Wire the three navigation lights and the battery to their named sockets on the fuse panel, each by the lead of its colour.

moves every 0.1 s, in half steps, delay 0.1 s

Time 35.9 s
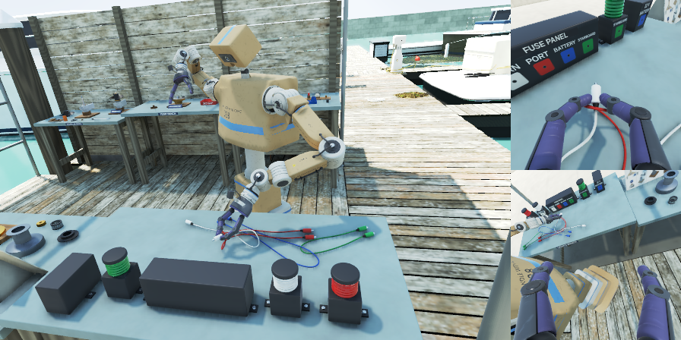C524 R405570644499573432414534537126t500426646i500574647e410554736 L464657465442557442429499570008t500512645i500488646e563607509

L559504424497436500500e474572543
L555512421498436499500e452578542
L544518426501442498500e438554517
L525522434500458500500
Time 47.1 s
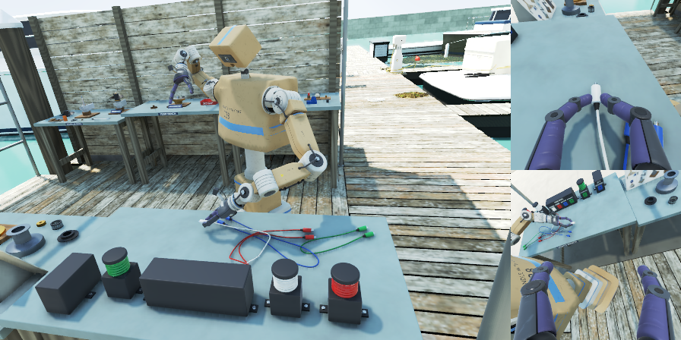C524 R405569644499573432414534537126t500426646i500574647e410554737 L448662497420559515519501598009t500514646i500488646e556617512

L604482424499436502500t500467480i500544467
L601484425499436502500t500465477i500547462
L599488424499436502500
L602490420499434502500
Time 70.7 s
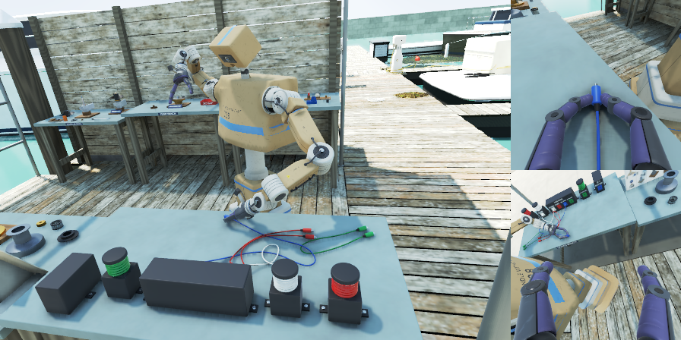C524 R405570644499573432414534537126t500426646i500574647e411554737 L463670517437557552563500577008t500514645i500489645e554608505

L498432476499456502500t500477488i500531482
L493426465499448502500t500481491i500526486
L490434459500450503500t500477489i500531483e550460509
L489446457500454503500t500474486i500535478
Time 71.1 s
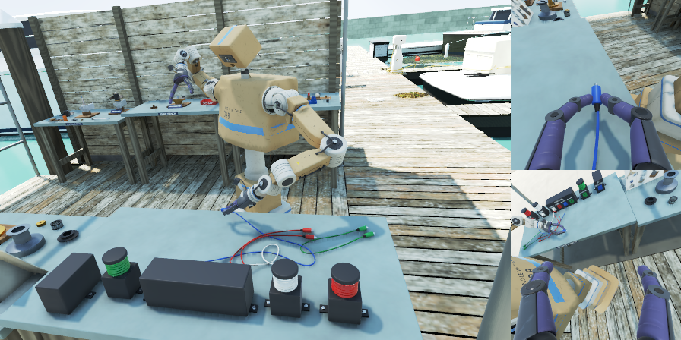C524 R405569644499573432414534537126t500426646i500574647e410554737 L461656510424558529536501593009t500514645i500489645e567600507

L490464466500466503500t500470483i500539473
L495478476499478502500t500467480i500543468
L497488488t500468481i500542469
L500494497t500474486i500536477
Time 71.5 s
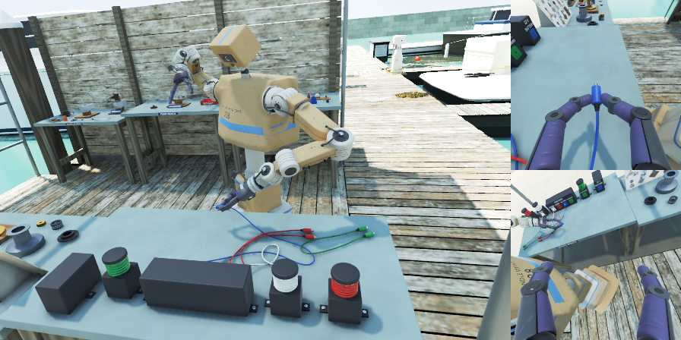C524 R405570644499573432414534537126t500426646i500574647e410554736 L459649503418557512515501599009t500514645i500489645e569598508

Lt500479490i500529484
Lt500483492i500524488
hold
hold
hold
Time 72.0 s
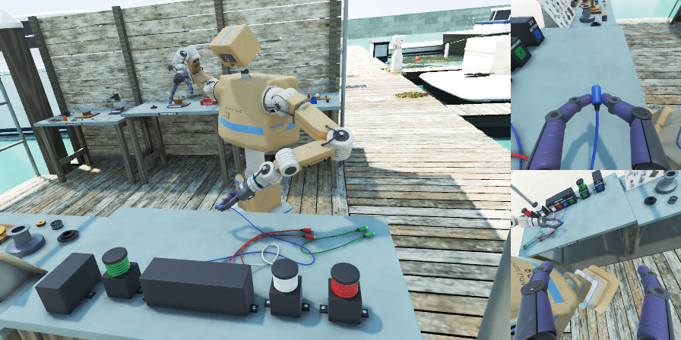C524 R405570644499573432414534537126t500426646i500574647e410554736 L459649503418557511515501599009t500514646i500489646e569598508

L500500503
hold
L502498501
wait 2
B502498499
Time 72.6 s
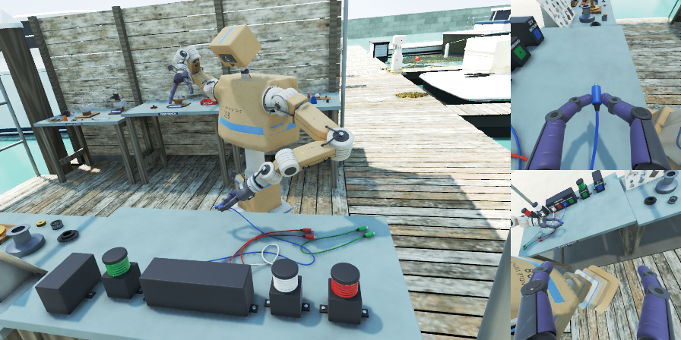C524 R405570644499573432414534537126t500426646i500574647e410554736 L459649503418557511515501599009t500514646i500489646e569598508

B509492495
B518483491
B528474486
B536467482
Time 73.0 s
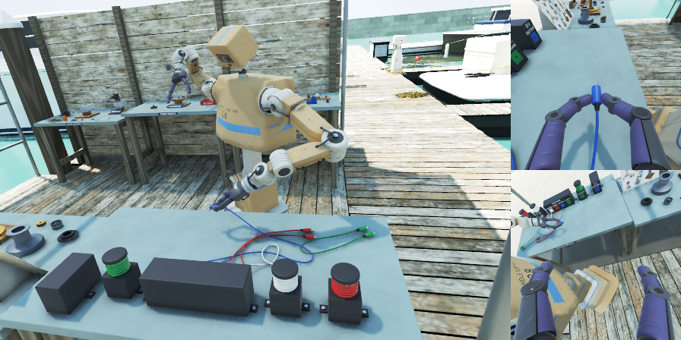C524 R398569647497573432414533539126t500426646i500574647e404554739 L448649505418556513517501599009t500514646i500489646e557599507

B542461478
B545457476
B546456476
B546457476
